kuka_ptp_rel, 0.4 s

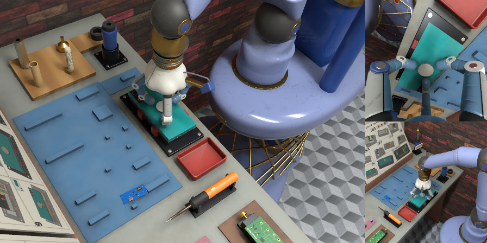R joints -11 7 -8 121 1 52 2, 412 19 37, 0 0 -100, 100 1 0, 43, tips 0 -29 133, 25 14 133, -25 14 133. Torso joints 372. Camera 760 442 707, -43 -44 -79, -79 60 10

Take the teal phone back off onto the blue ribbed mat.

GRIP(28.7)
SET_thumb({thumb_x 0.0, thumb_y 9.9, thumb_z 0.0})
SET_index({index_x -6.7, index_y -4.8, index_z -0.1})
SET_middle({middle_x 6.7, middle_y -4.8, middle_z -0.1})
